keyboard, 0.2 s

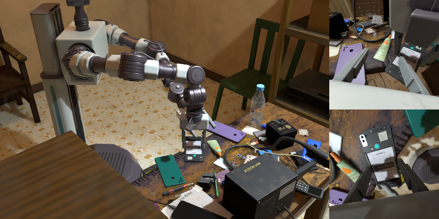R 96 860 1076, -1 99 -11, -100 0 6, 68. L 147 831 1135, 50 41 -76, -86 26 -43, 80. Camera 874, -1 53 85, 100 3 0

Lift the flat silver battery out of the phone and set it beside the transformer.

R> x10
